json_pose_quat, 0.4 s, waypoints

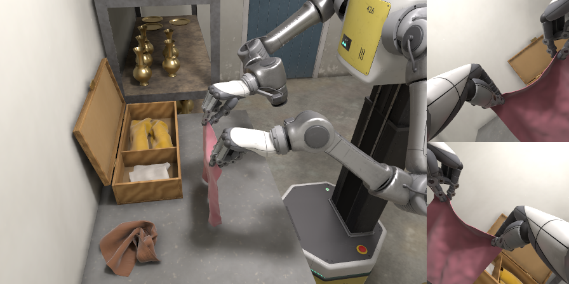R 638 203 253, 55 15 -82, 79 23 57, 0, tips 18 46 135, 17 60 136, 7 48 68, -11 47 60. L 637 385 254, 57 -8 -82, -81 11 -57, 0, tips 18 -45 135, 17 -60 136, 7 -49 67, -11 -47 60. Base. Camera 710 924 742, -9 -78 -61, -99 12 0
{"right": {"position": [0.638, 0.203, 0.253], "rotation": [0.181, 0.573, 0.763, 0.236], "gripper": 0.000, "thumb": [0.018, 0.046, 0.135], "index": [0.017, 0.060, 0.136], "middle": [0.007, 0.048, 0.068], "ring": [-0.011, 0.047, 0.060]}, "left": {"position": [0.637, 0.385, 0.254], "rotation": [0.198, -0.627, 0.719, -0.225], "gripper": 0.000, "thumb": [0.018, -0.045, 0.135], "index": [0.017, -0.060, 0.136], "middle": [0.007, -0.049, 0.067], "ring": [-0.011, -0.047, 0.060]}, "base": [0.000, 0.000, 0.000]}

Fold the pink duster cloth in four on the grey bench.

{"right": {"position": [0.633, 0.203, 0.241], "thumb": [0.021, 0.069, 0.125], "index": [0.022, 0.036, 0.125], "ring": [-0.011, 0.046, 0.060]}, "left": {"position": [0.631, 0.385, 0.242], "thumb": [0.021, -0.070, 0.124], "index": [0.022, -0.035, 0.126], "middle": [0.007, -0.049, 0.068], "ring": [-0.011, -0.046, 0.060]}}
